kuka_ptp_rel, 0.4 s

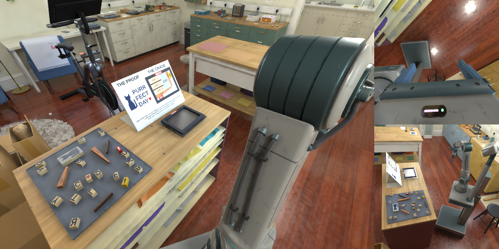R joints 23 12 -41 110 9 61 -68, 274 -363 256, 0 0 -100, 0 -100 0, 110. Torso joints 561. Base. Camera 3 125 720, 72 -21 -67, -29 -96 0

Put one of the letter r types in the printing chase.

PTP_REL {A1 0.05, A2 -0.06, A3 -0.02, A4 0.04, A5 -0.01, A6 -0.01, A7 -0.08}
SET_base({forward 65.1, left 7.4, turn_left 13.41})
